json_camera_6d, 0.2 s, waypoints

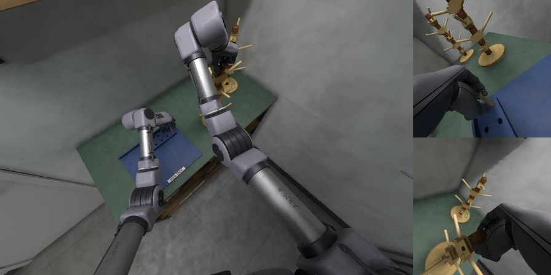R 54 -281 561, 0 43 90, 55 -75 36, 24, tips 14 27 123, 22 67 125, 5 65 124, -12 43 56, -28 40 51. L -206 -52 774, 4 39 92, -73 64 -24, 16, tips 15 -31 124, 22 -62 125, 5 -63 125, -11 -40 66, -27 -38 59. Base. Camera 753, 0 -44 -90
{"right": {"position": [0.054, -0.281, 0.561], "rotation": [-0.834, -0.496, 0.241, 0.551, -0.753, 0.360], "gripper": 0.024, "thumb": [0.014, 0.027, 0.123], "index": [0.022, 0.067, 0.125], "middle": [0.005, 0.065, 0.124], "ring": [-0.012, 0.043, 0.056], "little": [-0.028, 0.040, 0.051]}, "left": {"position": [-0.206, -0.052, 0.774], "rotation": [0.678, 0.666, -0.311, -0.734, 0.637, -0.236], "gripper": 0.016, "thumb": [0.015, -0.031, 0.124], "index": [0.022, -0.062, 0.125], "middle": [0.005, -0.063, 0.125], "ring": [-0.011, -0.040, 0.066], "little": [-0.027, -0.038, 0.059]}, "base": [0.000, 0.000, 0.000]}

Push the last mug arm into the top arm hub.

{"right": {"position": [0.053, -0.275, 0.569], "rotation": [-0.839, -0.490, 0.239, 0.545, -0.753, 0.369], "gripper": 0.009, "thumb": [0.019, 0.054, 0.114], "index": [0.021, 0.052, 0.120], "middle": [0.005, 0.054, 0.121], "ring": [-0.012, 0.042, 0.056], "little": [-0.027, 0.039, 0.052]}, "left": {"position": [-0.206, -0.049, 0.778], "rotation": [0.678, 0.667, -0.309, -0.734, 0.637, -0.236], "gripper": 0.010, "thumb": [0.015, -0.033, 0.124], "index": [0.021, -0.057, 0.125], "middle": [0.005, -0.059, 0.125], "ring": [-0.011, -0.041, 0.065], "little": [-0.028, -0.039, 0.058]}, "base": [0.000, 0.000, 0.000]}
